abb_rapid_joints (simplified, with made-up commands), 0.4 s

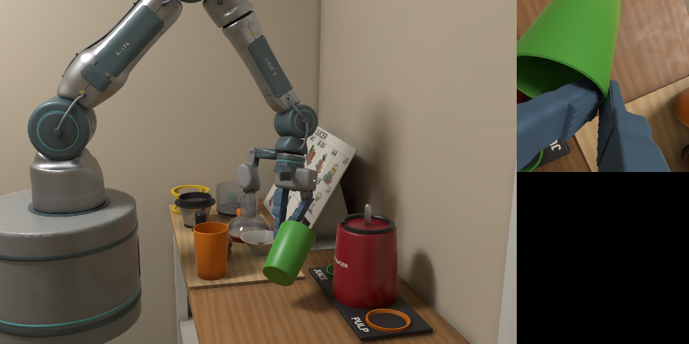R joints 24 36 113 -24 42 -36, 423 -246 133, -26 -19 -95, -54 84 -2, 2. Torso joints 326. Camera -261 -1336 610, 48 84 -25, 87 -50 0
MoveAbsJ [23.6,36.5,113.5,-24.3,42.1,-36.4], v10, fine, tool0;
g_MoveTo 2.1;
Set_torso [325.8];

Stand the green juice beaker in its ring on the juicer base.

MoveAbsJ [26.1,31.8,115.6,-3.1,32.6,-51.0], v300, fine, tool0;
g_MoveTo 0.0;
